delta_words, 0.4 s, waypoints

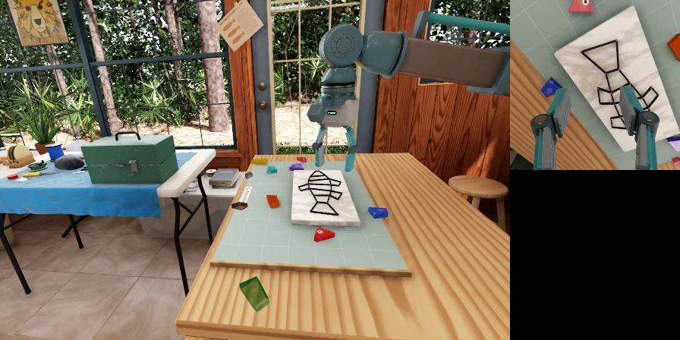R 158 204 557, 0 100 0, -81 0 58, 53. Base. Camera 346, -2 36 93, 100 6 0

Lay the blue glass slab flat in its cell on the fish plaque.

R right 90 down 80 near 7 ccw 34 B500500500
